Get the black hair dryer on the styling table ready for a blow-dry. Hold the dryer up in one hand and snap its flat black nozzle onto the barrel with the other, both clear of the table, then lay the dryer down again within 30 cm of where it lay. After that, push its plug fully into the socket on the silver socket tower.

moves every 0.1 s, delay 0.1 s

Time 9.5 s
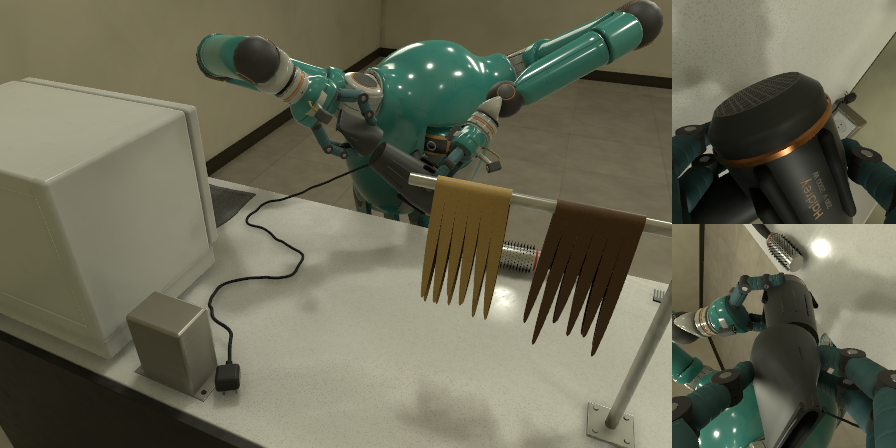C533 R511592464572565525438576479045t500469645i512532646m488531647e439570517 L546622468434563458493439421083t500552645i512448647m488457647e649554511

R502506502500500499500
R502507502
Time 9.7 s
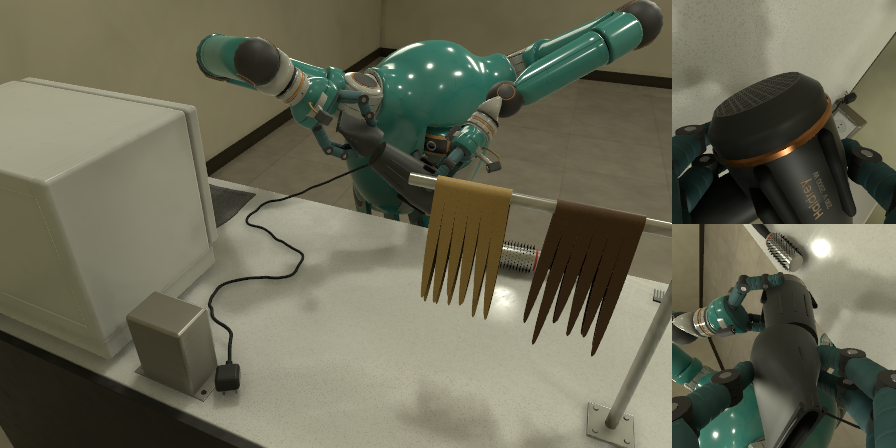C533 R511593465572565525438576479045t500469645i512532646m488531647e439570517 L546622468434563458493439421083t500552645i512448647m488457647e649554511

R501507502500500499500
R501506502
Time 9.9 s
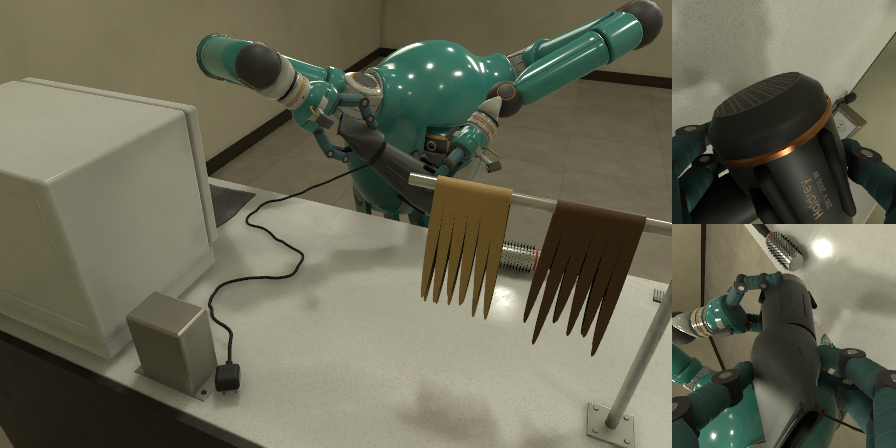C533 R511594465572564525439576479045t500469645i512532646m488531646e439570518 L546622468434563458493439421083t500552645i512448647m488457647e649554511

R502506502499500499500
R502506502
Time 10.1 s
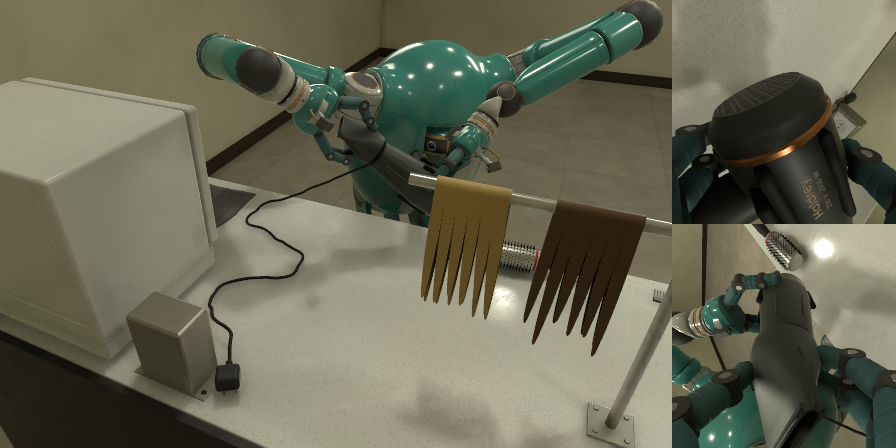C533 R511596465573564524439577479045t500469645i512532646m488531646e438569519 L546622468434563458492439421083t500552645i512448647m488457647e649554511

R502505501
R503503500
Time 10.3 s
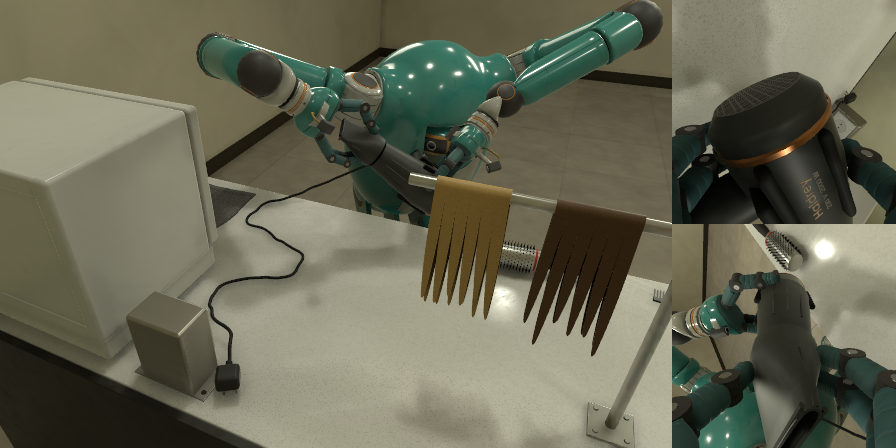C533 R512597466573564524440577479045t500469645i512532646m488531647e438569519 L546622468434563458492439421083t500552645i512448647m488457647e649554511

R504503500
R505503501
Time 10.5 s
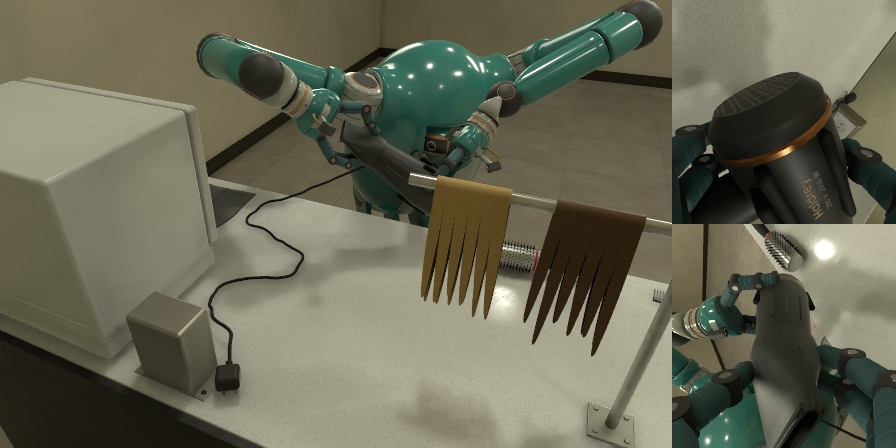C533 R513598466573564524440577479045t500469645i512532646m488531646e438569519 L546622468434563458492439421083t500552645i512448647m488457647e649554511

R506504501
R507505500
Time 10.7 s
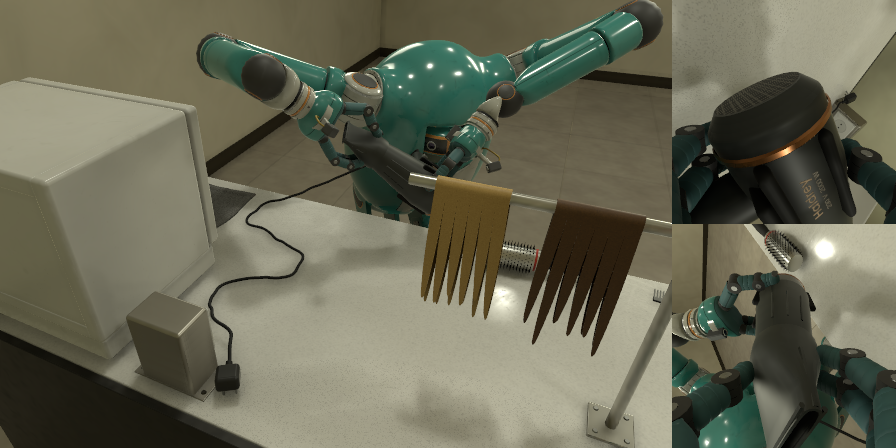C533 R514598466573564524440577479045t500469645i512532646m488530647e438569519 L546622468434563458492439421083t500552645i512448647m488457647e649554511

R508506500
R509507500
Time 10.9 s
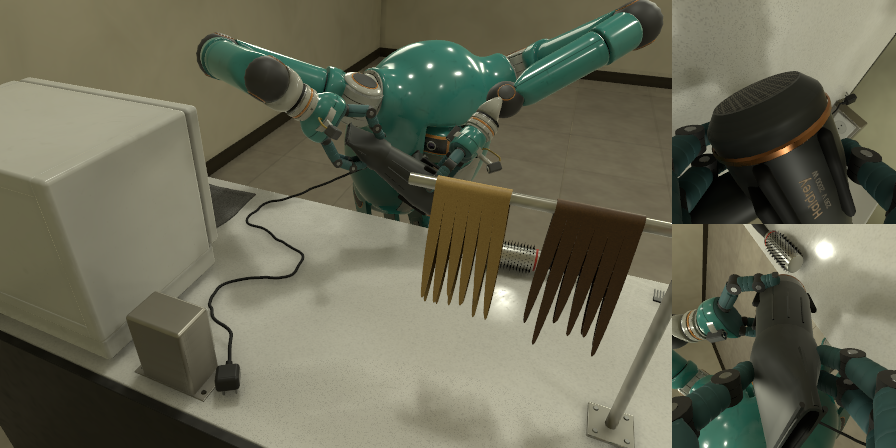C533 R515599466573564524440577479045t500469645i512532646m488531646e438569518 L546622467435563458493440421083t500551645i512448647m488456647e649554511

R510507500
R511508501 L496495502500501502500m500532494
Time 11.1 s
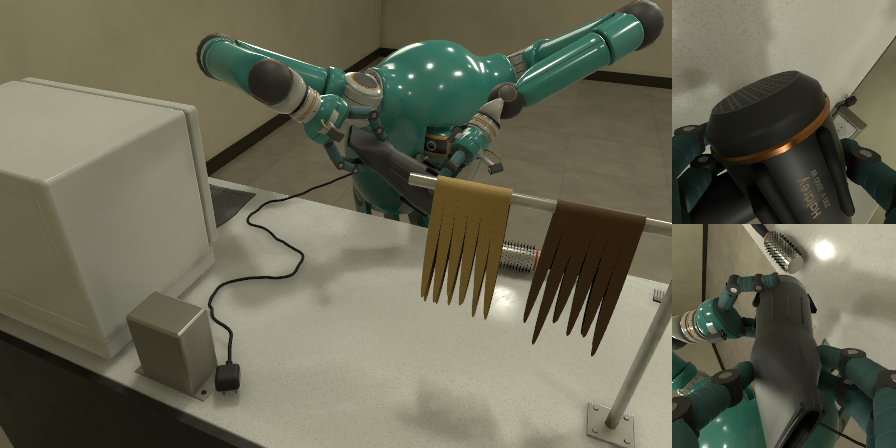C533 R516600465573564524440577479045t500469645i512532646m488531646e439569518 L547623467435563458493440420083t500551645i512447647m488456647e650554511

R511509501
R511509501
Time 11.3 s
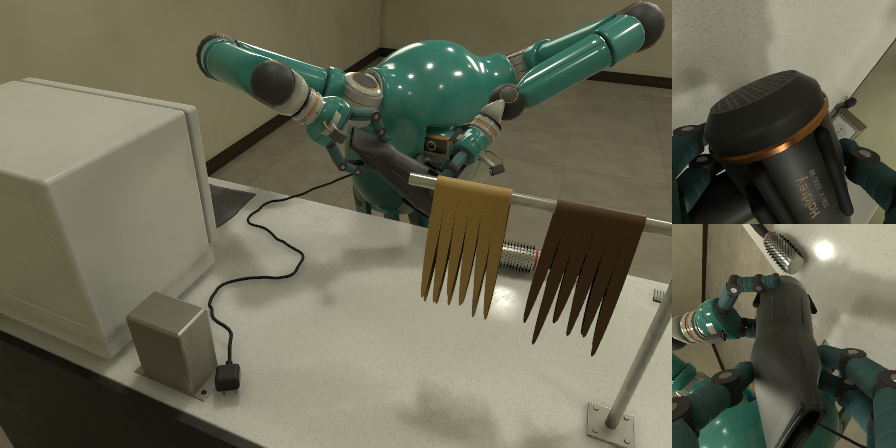C533 R517601465573564524440577479045t500470645i512532646m488531646e439570517 L548624467435563458493440420083t500550645i512446646m488455646e651555511

R510508501
R510507502
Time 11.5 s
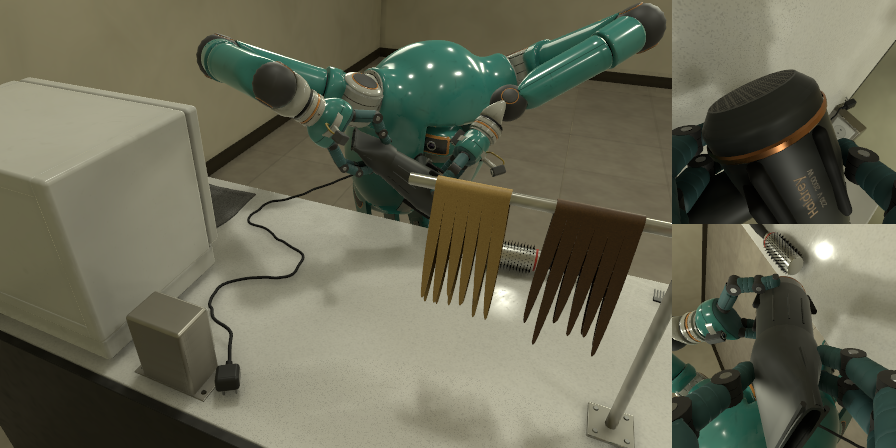C533 R518602465573564524440577479045t500470644i512532646m488531646e439570517 L549624467435563458494440420083t500549645i512445646m488454646e651556511

R506504502 L490490503
R501501502501500499500
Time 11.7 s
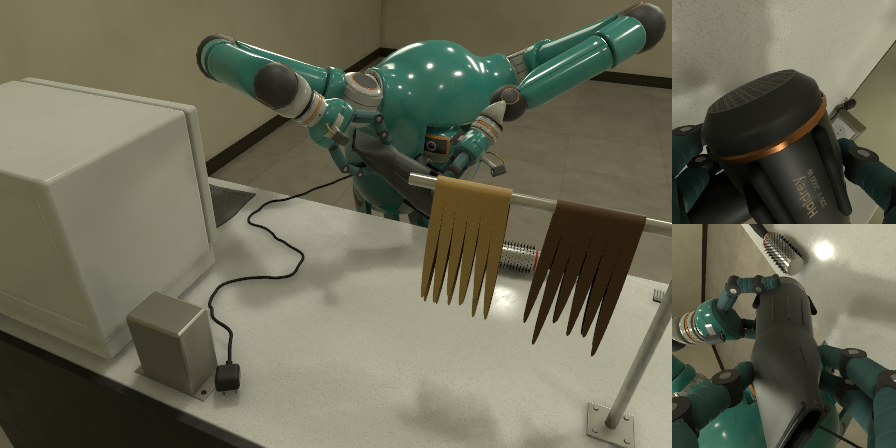C533 R518602465573564524440577479045t500470644i512532646m488531646e439570517 L549624467435563458494440420083t500549645i512445646m488454646e651556511

R498498502
R496497502
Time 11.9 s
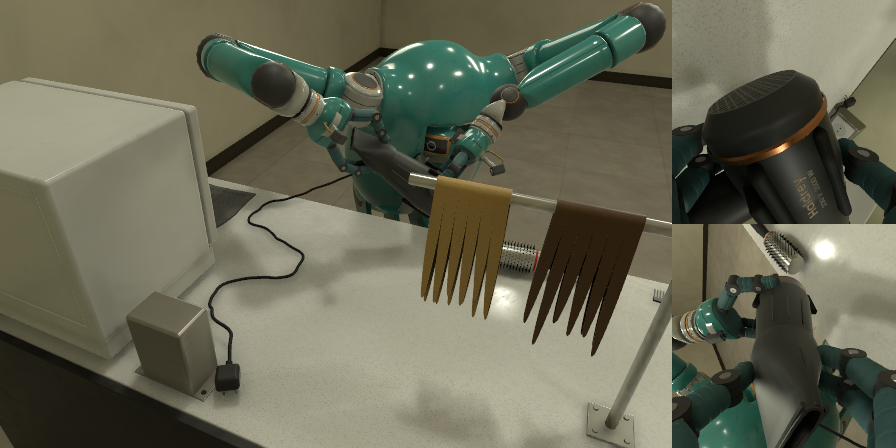C533 R517601465573564524440577479045t500470644i512532646m488531646e439570517 L548623467435563458494440420083t500549645i512445646m488454646e651555511

R494495501
R493494501
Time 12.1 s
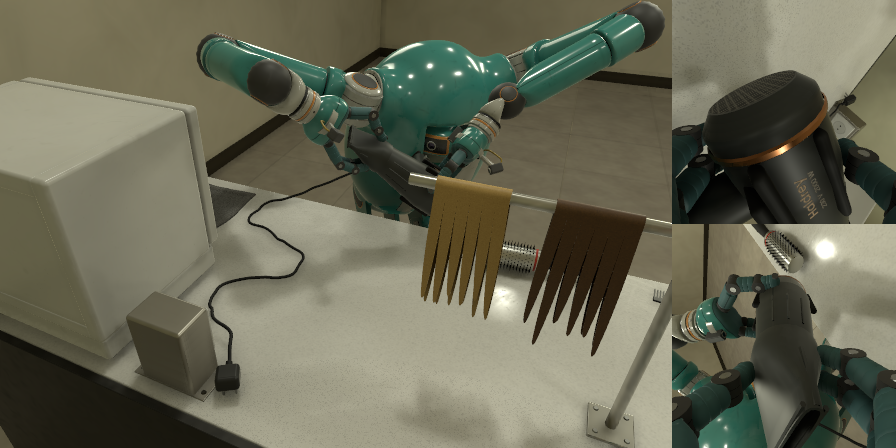C533 R515600466573563524440577479045t500470644i512532646m488531646e439569518 L547622467434562458493440420083t500549645i512445646m488454646e651555511

R494495500
hold
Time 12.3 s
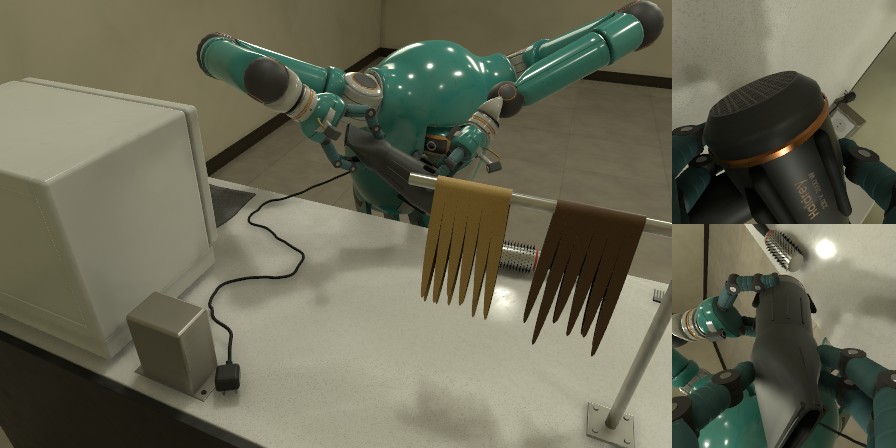C533 R514599466573563524440577479045t500470644i512532646m488531646e439569519 L546621468434562458493440421082t500549645i512446646m488455647e650554511

hold
R500500500500500500500
hold
